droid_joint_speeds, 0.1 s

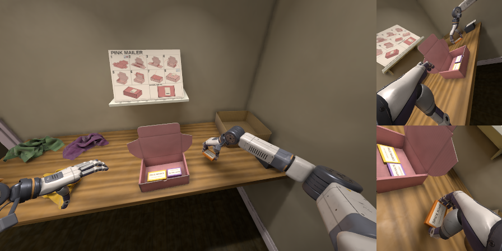R joints 55 48 -59 88 67 -55 0, 630 -235 913, 1 -1 -100, 83 55 0, 72, tips 16 8 125, 21 96 127, 3 94 125, -13 93 121, -28 93 107. L joints 3 43 17 113 86 -77 -39, 476 316 993, 22 -26 -94, -60 73 -34, 96, tips 15 36 106, 21 -129 107, 4 -130 108, -12 -131 104, -31 -125 83. Torso joints 730. Base. Camera 137 -15 1461, 82 -14 -55, -17 -98 0

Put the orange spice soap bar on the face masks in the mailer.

[-0.02, -0.17, -0.03, 0.61, -1.02, -0.60, 1.71, 0.40, 0.000, 0.000, 0.000, 0.000, 0.000, 0.000, 0.000, 0.000, 0.000, 0.000, 0.000, 0.000, 0.000, 0.000, 0.000, 0.00, 0.00, 0.01, 0.00, 0.00, 0.00, -0.01, 0.00, 0.000, 0.000, 0.000, 0.000, 0.000, 0.000, 0.000, 0.000, 0.000, 0.000, 0.000, 0.000, 0.000, 0.000, 0.000, 0.000, 0.000, 0.000, 0.00]
